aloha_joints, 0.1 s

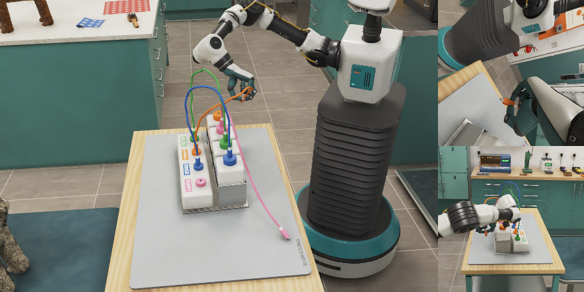R joints -11 126 83 -10 84 26, 476 -338 1009, 39 26 -88, -62 78 -5, 1, tips 18 35 106, 19 58 107, 7 44 63, -10 42 56, -22 42 51. Torso joints 186. Base. Camera 1699 206 1741, -73 -39 -57, -45 89 -3
[-0.195, 2.206, 1.451, -0.171, 1.458, 0.451, 0.01, 0.018, 0.035, 0.106, 0.019, 0.058, 0.107, 0.007, 0.044, 0.063, -0.010, 0.042, 0.056, -0.022, 0.042, 0.051, 0.186, 0.000, 0.000, 0.000]

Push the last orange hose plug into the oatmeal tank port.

[-0.145, 2.133, 1.428, -0.119, 1.420, 0.392, 0.00, 0.021, 0.058, 0.090, 0.024, 0.034, 0.090, 0.007, 0.044, 0.063, -0.010, 0.042, 0.056, -0.021, 0.042, 0.051, 0.186, 0.000, 0.000, 0.000]
